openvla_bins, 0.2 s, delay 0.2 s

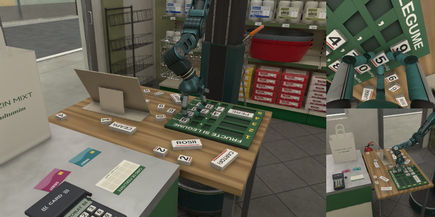R 109 17 1084, 0 91 42, -100 -1 0, 33, tips 0 -25 153, 22 13 152, -21 12 153. Base. Camera 500, 0 -91 -42

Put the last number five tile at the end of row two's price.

129 127 129 128 128 128 63 128 126 128 129 129 128 126 129 128 128 128 128
